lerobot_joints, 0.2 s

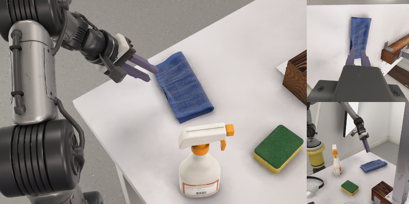R joints -17 2 59 85 -61 41 35, 429 -10 851, 32 -50 -80, 43 -68 59, 16. Camera -209 -205 1645, 57 17 -81, 19 -98 -7
{"j1.pos": -17.2, "j2.pos": 2.2, "j3.pos": 58.8, "j4.pos": 85.2, "j5.pos": -61.2, "j6.pos": 40.8, "j7.pos": 35.4, "grip.pos": 19}

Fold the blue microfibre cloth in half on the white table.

{"j1.pos": -15.6, "j2.pos": 1.7, "j3.pos": 54.0, "j4.pos": 87.5, "j5.pos": -54.6, "j6.pos": 40.2, "j7.pos": 27.1, "grip.pos": 19}
